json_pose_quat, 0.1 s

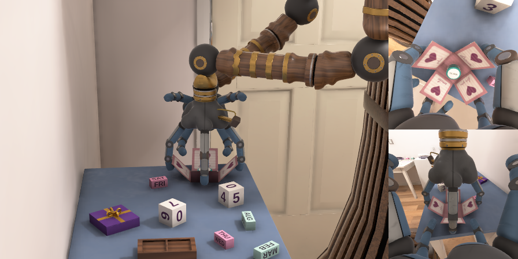R 461 22 923, 4 98 -21, 70 -18 -69, 195, tips 0 -142 158, 140 0 161, 0 84 179, -84 0 179. L 463 94 858, 0 0 -100, 5 100 0, 167, tips 0 95 181, 91 0 181, 0 -91 181, -91 0 180. Base. Camera 523 1665 1472, -2 -95 -31, -100 2 0
{"right": {"position": [0.461, 0.022, 0.923], "rotation": [0.576, -0.724, -0.281, -0.254], "gripper": 0.195, "thumb": [0.000, -0.142, 0.158], "index": [0.140, 0.000, 0.161], "middle": [0.000, 0.084, 0.179], "ring": [-0.084, 0.000, 0.179]}, "left": {"position": [0.463, 0.094, 0.858], "rotation": [0.002, -0.023, -1.000, 0.001], "gripper": 0.167, "thumb": [0.000, 0.095, 0.181], "index": [0.091, 0.000, 0.181], "middle": [0.000, -0.091, 0.181], "ring": [-0.091, 0.000, 0.180]}, "base": [0.000, 0.000, 0.000]}

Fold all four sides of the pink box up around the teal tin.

{"right": {"index": [0.140, 0.000, 0.160], "middle": [0.000, 0.085, 0.179], "ring": [-0.085, 0.000, 0.179]}, "left": {"position": [0.463, 0.093, 0.860], "gripper": 0.160, "thumb": [0.000, 0.091, 0.181], "index": [0.086, 0.000, 0.181], "middle": [0.000, -0.087, 0.181], "ring": [-0.086, 0.000, 0.180]}}
